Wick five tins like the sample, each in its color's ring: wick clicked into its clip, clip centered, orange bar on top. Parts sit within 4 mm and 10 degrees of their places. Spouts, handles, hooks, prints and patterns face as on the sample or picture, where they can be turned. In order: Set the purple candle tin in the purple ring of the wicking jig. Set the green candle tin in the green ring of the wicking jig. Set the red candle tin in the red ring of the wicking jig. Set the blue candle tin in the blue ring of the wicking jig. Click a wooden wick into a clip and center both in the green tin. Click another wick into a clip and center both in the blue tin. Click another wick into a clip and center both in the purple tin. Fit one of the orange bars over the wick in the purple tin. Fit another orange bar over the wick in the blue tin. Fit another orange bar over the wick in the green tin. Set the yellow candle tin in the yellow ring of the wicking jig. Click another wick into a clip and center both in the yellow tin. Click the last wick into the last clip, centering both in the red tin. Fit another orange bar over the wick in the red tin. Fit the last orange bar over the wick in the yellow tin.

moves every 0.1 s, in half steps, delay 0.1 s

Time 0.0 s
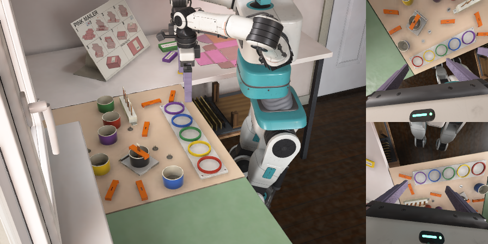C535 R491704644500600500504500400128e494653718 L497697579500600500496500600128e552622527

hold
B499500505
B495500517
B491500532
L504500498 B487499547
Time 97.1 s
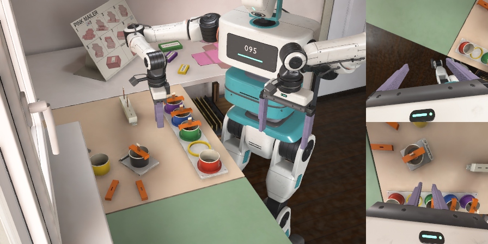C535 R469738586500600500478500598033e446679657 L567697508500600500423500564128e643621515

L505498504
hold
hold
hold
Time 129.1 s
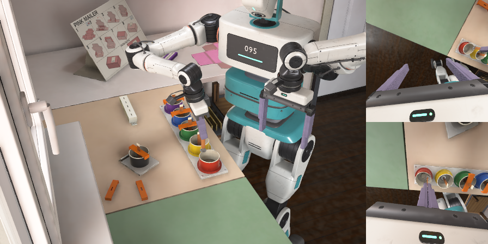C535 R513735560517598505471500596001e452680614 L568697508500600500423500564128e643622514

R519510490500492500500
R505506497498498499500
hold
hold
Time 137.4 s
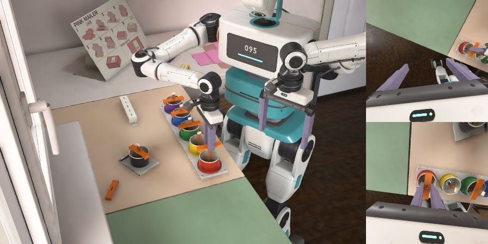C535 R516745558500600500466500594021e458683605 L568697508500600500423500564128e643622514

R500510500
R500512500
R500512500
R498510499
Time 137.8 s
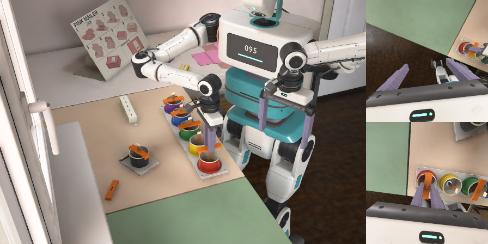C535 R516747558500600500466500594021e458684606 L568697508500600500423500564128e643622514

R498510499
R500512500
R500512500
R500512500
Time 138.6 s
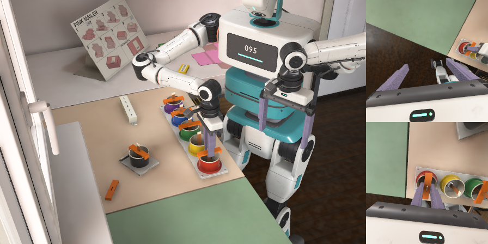C535 R516752558500600500466500594021e459686606 L568697508500600500423500564128e643622514

R500510500
R500510500
R500510500
R500508500
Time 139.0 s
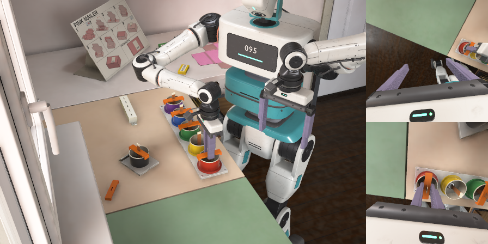C535 R516754558500600500466500594021e459688606 L568697508500600500423500564128e643622514

R500506500500500500512
hold
hold
hold
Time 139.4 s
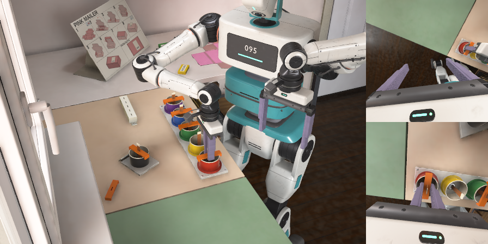C535 R516755558500600500466500594033e459688607 L568697508500600500423500564128e643622514

hold
hold
R500486500
R500472500
R500460500
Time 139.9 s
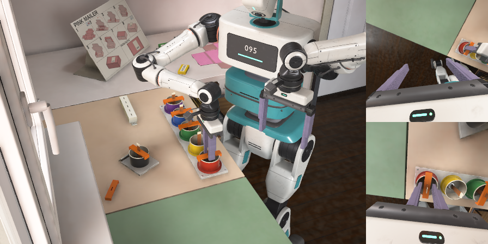C535 R516753558501600500466500594033e459688606 L568697508500600500423500564128e643622514

R497454500500496500500
R482448493501476496500
R466450487505452491540
R445464482508438491540
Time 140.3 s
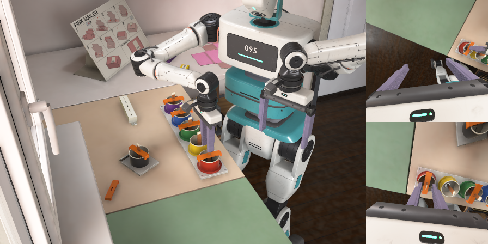C535 R514743557503600501454500589033e457683606 L568697508500600500423500564128e643622514

R430484477509434489540
R421498475511432491540
R420506474509432492538
R420510474511432493500
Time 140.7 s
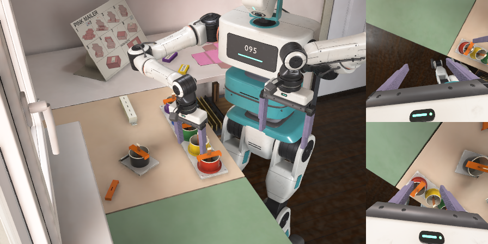C535 R498740552507599511417500556098e455679609 L568697508500600500423500564128e643622514

R418514476511432496500
R418518476511430499500
R417520474513430500500
R415520473512432502500
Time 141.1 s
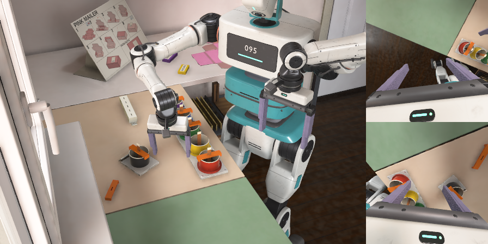C535 R480743547502597523400500508108e458677604 L568697508500600500423500564128e643621514

R414522475513432503500
R414522475512432505500
R415522470510430506500
R412522468511430509500
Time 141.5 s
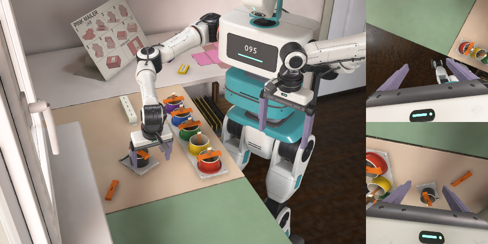C535 R462748541488595530409501459108e464676596 L568697508500600500423500564128e643621514

R412522468509432511500
R413522466508432512500
R415524465505430512500
R420530464505432512500
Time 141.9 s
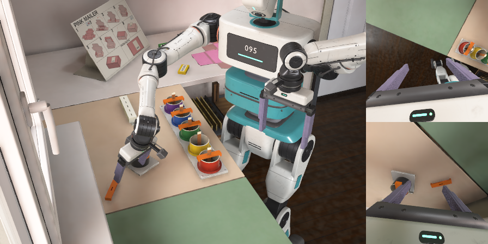C535 R443752534467591525441501419108e469676591 L568697508500600500423500564128e643621514

R429534469505438512500
R453534476502450510500
R473530485499466507500
R488518492499482504500
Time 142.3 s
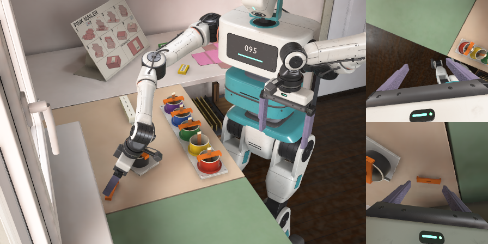C535 R430759529452587511478501402108e468679592 L568697508500600500423500564128e643622514

R497508497
hold
hold
hold
R500512500
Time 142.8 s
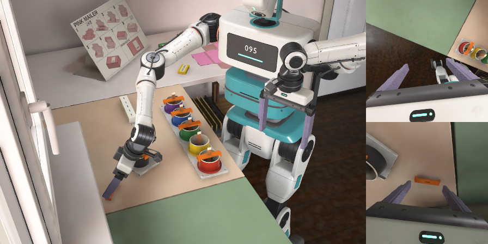C535 R429761528451587508483500401108e467680594 L568697508500600500423500564128e643622514

R502522501
R502526501
R500522500
hold
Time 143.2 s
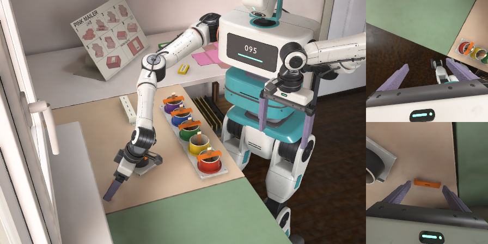C535 R429765528451587509483500401108e468682593 L568697508500600500423500564128e643622514

R500504500
R500500500500500500474
hold
R500500500
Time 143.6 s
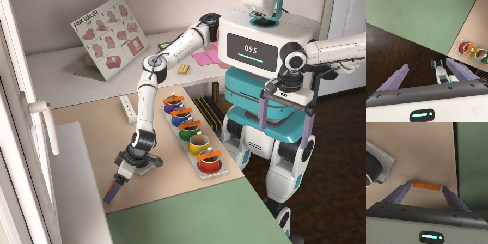C535 R429766528451587509483500401108e468683593 L568697508500600500423500564128e643622514

hold
hold
R500502500
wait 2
R507480504500508500500
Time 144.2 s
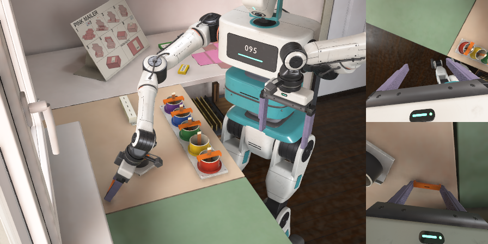C535 R429766528451586509483500401091e469683593 L568697508500600500423500564128e643621514

R519458508500514500500
R544444516500522500500
R569440527500528500500
R587444534500532500500
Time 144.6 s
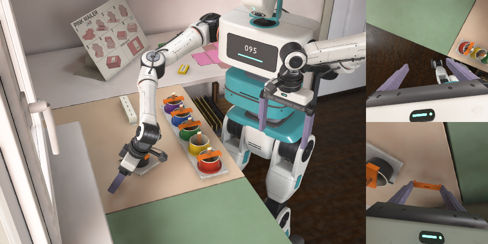C535 R436757531452587514471500404091e467678593 L568697508500600500423500564128e643622514

R593456539501532498500
R595464546501532498500
R595466549501532498500
R594470553501534498500e502474494
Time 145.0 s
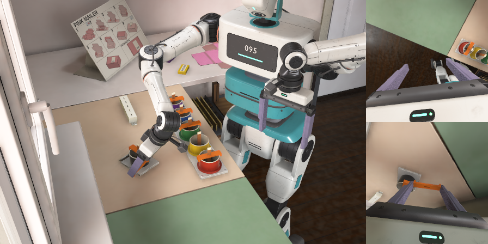C535 R456748540457587524449499414091e466673594 L568697508500600500423500564128e643622514

R594474556501534498500e505454491
R593476560503532500500e509442492 Le499494502
R592478565501532498500e510436495
R588482569501532498500e510440498
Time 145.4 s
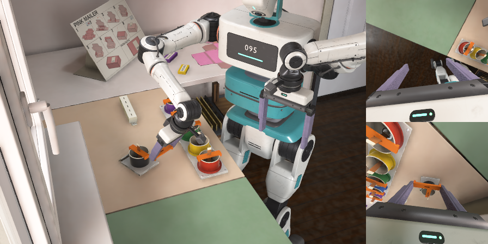C535 R476742552463587534431499428091e466664593 L568697508500600500423500564128e643621514

R587482571501534498500e506456502
R586484575501534498500
R582488577501532498500
R576498577501532498500
